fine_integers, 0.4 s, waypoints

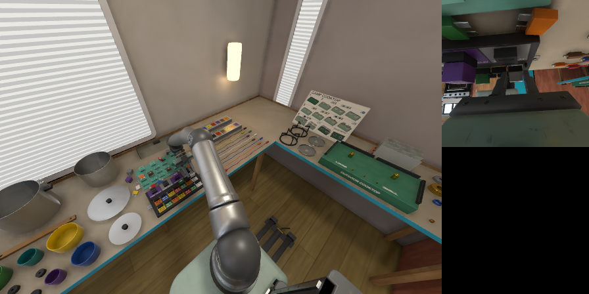R 523 -116 47, -76 0 -65, 0 -100 -1, 34. Base. Camera -4 97 772, 56 -47 -68, -65 -76 0
52331,-11586,4719,-28475,-25,13158,3431,0,0,0

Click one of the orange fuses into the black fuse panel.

52555,-11645,6137,-28446,29,13186,3431,22,-24,-1
